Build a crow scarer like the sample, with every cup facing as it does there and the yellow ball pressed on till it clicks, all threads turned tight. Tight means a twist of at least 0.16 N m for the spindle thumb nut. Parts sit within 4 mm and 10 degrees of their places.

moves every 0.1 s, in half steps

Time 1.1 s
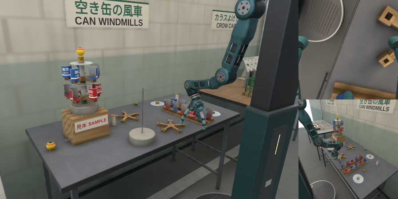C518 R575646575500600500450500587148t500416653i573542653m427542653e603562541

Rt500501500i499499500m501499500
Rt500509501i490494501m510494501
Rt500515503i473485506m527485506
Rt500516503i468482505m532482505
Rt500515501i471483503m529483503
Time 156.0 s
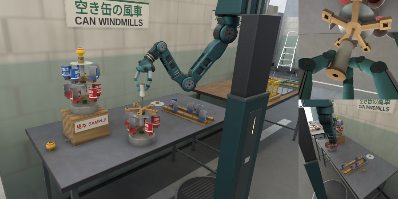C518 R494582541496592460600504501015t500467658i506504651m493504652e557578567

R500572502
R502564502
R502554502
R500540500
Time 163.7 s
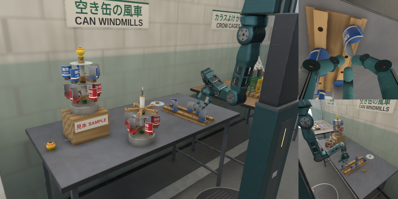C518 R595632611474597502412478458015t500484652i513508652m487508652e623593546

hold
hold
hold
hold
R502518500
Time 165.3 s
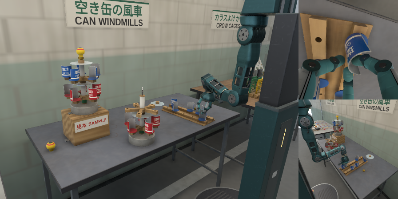C518 R596641611474597503412477459014t500485652i513508652m487508653e625593544

Rt500505500m505497500
Rt500505500i496498500m505497500
Rt500505500i496498500m505497500
Rt500505500i499500500m505497500
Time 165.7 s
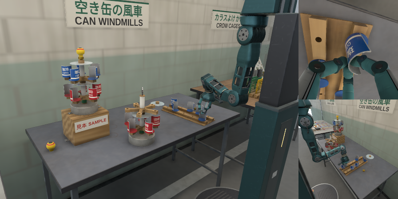C518 R596641611474597503412478459003t500491653i510506653m492505653e625593544

Rt500502498i496497497m504498497
Rt500506496i490494494m509495494
Rt500510493i485491490m513492490
Ri486492491
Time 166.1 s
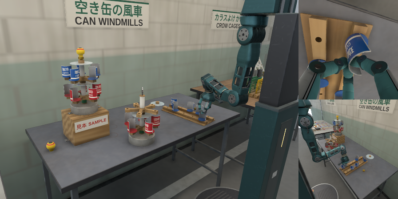C518 R596641611474597503412478459000t500492652i509505652m494504652e625593544

Rt500509495
hold
hold
R500478500
R496454500500498500500
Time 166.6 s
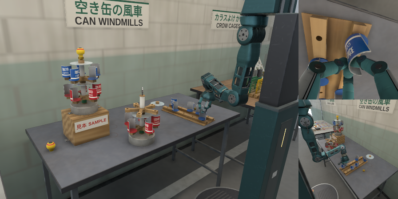C518 R596638611474597503412478459000t500492651i509505652m494503652e625593544

R482438495498484498500
R463434488494466498500
R443438483492446498500
R429444478492434498500
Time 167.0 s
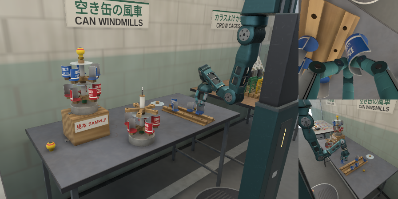C518 R587625608476597492427477436000t500492651i509505652m494503652e621592549

R423452474494428500500
R420458472494426500500
R418464470496426500500
R416466466496428500500
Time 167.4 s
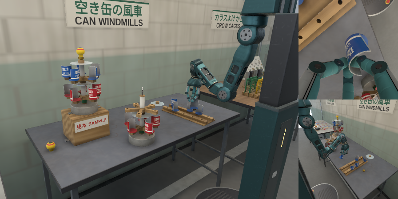C518 R570616601486596478470475408000t500492651i509505652m494503652e613591556

R412464463496428500500
R406462457498428500500
R397460451500428498500m511493493
R393460446500430498500
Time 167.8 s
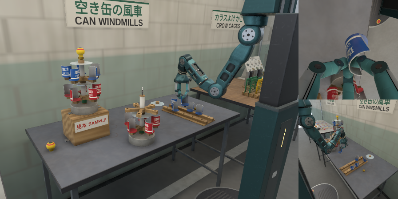C518 R550608591501596473520474406000t500492651i509505652m494503652e600586559

R391458442500438498500
R393456438500448498500
R394454434502460498500
R396454431504470498500
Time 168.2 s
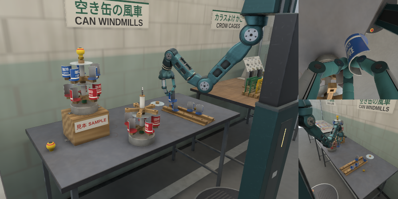C518 R528598578513596477551473418000t500492651i509505652m494503652e582578558

R398456429504484502500
R400458429502496506500
R404462429499514512500
R410468433497526516500
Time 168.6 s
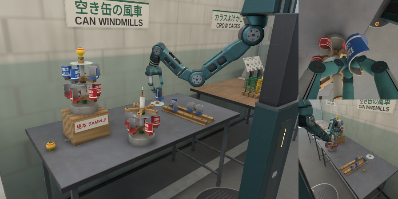C518 R507590563508597478551477417000t500492651i509505652m494503652e567567552

R433480449495528516500
R458492470493522512500t500508496i486492491m511493493
R481500487494512506500
hold
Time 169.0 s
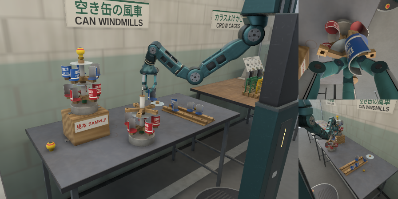C518 R498588557498597474542477412000t500492652i509505652m494503652e562563549

hold
R502500500500500502500
hold
Rm510493493
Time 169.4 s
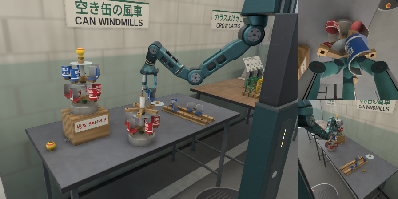C518 R498588556497597474542477412000t500492652i509505652m494503652e563564548

R500502502i486491491m510493493
R500512500504506496500m510493493
R498522500506510494500m510493493
R498528498m510492493
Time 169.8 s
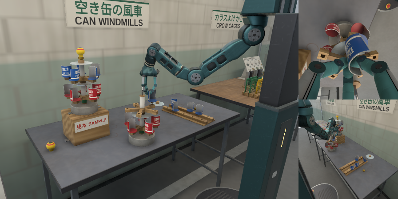C518 R498592557499597476538478410000t500492652i508505652m494503652e563564548

R500528498502502498500m510492493
R502528500i486491490m510492493
R500522502m510492493
R500514500i486491490m510492493
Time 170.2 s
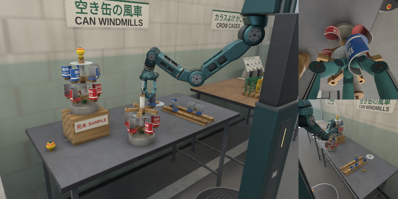C518 R498597557500597477537479410000t500492652i508505652m494503652e564565547

R500506500m510492493
Rm510492493
Ri486491491m510492493
Rt500506497i489493493m507494495
Rt500502499i496498498m503498498
Rt500499500i501500500m499500500
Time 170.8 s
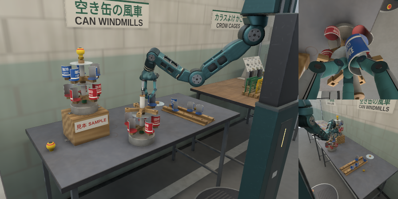C518 R498597557500597477537479410000t500492652i509505652m494504652e564566547

Rt500499500m499501500
Rt500498500i501501500m498501500
Rt500498500i502501500m498501500
Rt500495500i504502500m495503500
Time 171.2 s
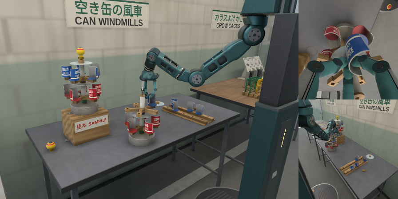C518 R498597557500597477537479410005t500490652i511506652m492505652e564566547

Rt500495500i504502500m495503500
Ri502501500
hold
hold
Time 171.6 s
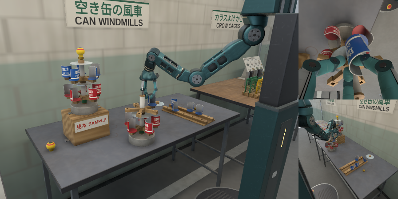C518 R498597557500597477537479410014t500485652i514508652m487507652e564566547

hold
R500476500
R500452502
R503440514500500498500
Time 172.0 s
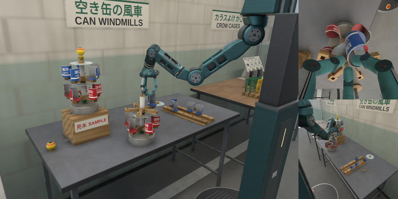C518 R498591557500597477537479410014t500485652i514508652m487508652e563564547

R510446534500502494500
R526470571501508486500
R540500604501516480500
R550524619499524480500
